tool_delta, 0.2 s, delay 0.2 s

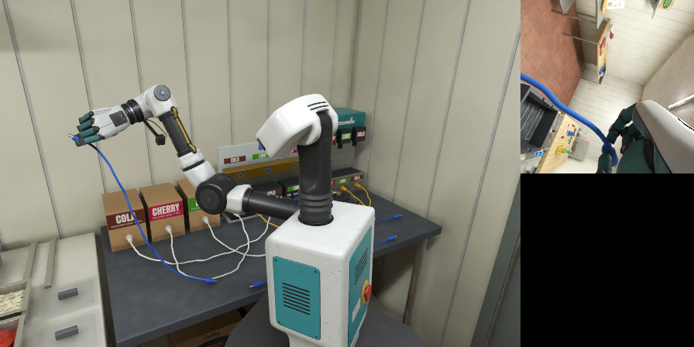R -475 229 844, -92 40 -4, 1 -6 -100, 4, tips 18 33 106, 19 59 108, 7 45 63, -11 43 56, -22 42 51. Base. Camera 753, 0 35 94, 100 0 0

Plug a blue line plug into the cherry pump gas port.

R435504466504500502496t500507497i501492496m500500500r500500500l500500500 B500500500
